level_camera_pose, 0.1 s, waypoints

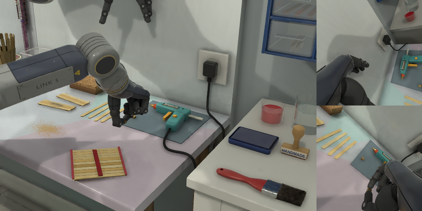R -74 436 814, 0 100 1, 45 -1 89, 0, tips 18 35 106, 19 56 108, 7 44 66, -10 41 60, -21 40 54. L -83 230 1011, 0 100 0, -97 0 -22, 96, tips 15 12 123, 21 -106 124, 4 -106 125, -13 -107 122, -28 -104 102. Camera 1199, 0 43 90, 100 -1 0
R481609453500600501545499589000t500500500i500500500m500500500r500500500l500500500 L479558503500600500403500478096t500500500i500500500m500500500r500500500l500500500

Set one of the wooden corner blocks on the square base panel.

R476613440500600500545499589001t501502499i500498498m500500501r500499501
